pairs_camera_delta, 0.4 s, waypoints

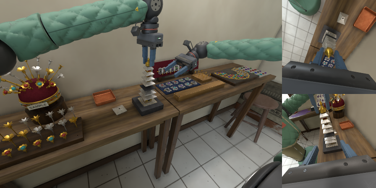R 158 -117 638, -81 57 -10, -44 -50 75, 72. L 34 -143 549, 0 83 55, -62 -43 66, 35. Camera 1237, 0 -83 -55

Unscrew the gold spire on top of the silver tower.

R: position x=+0 y=+0 z=+0 | L: position x=-1 y=+1 z=+0 rotation rx=-0.1 ry=+0.0 rz=+0.0 grip=-35
